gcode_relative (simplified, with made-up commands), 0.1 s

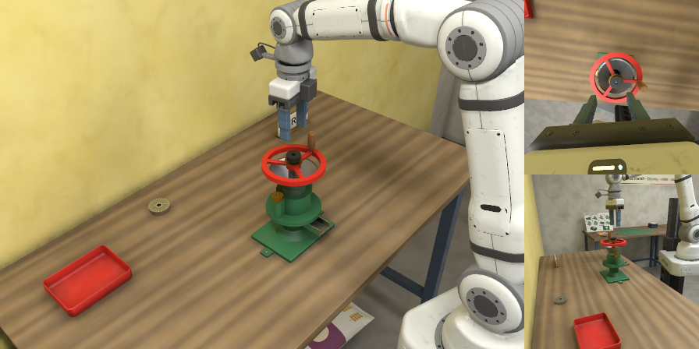R 174 -475 1132, 0 2 -100, -88 -48 -1, 54. Base. Camera 644 321 1709, -35 -72 -60, -89 46 -3

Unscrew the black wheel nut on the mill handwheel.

G91 G1 X-2.4 Y-3.4 Z-2.0 A-0.2 B0.0 C-0.2 S54.5
